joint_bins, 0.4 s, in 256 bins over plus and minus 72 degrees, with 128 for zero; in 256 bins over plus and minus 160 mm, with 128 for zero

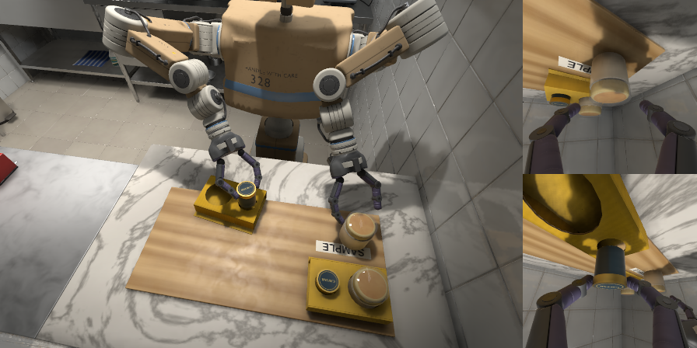R joints 120 22 -114 107 -34 -12 42, 508 -31 111, 54 51 -67, -69 72 0, 44, tips 0 -31 146, 0 30 146. L joints 132 6 -129 104 -74 -8 121, 527 253 113, 61 39 -69, -53 85 0, 88, tips 0 53 146, 0 -52 147. Torso joints 444. Base. Camera 883 75 662, -61 -11 -78, -17 98 0

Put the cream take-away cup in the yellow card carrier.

120 128 125 128 133 120 123 60 128 128 128 128 128 128 120 129 124 123 132 121 126 155 128 125 128 128 133 128 128 128 128 128
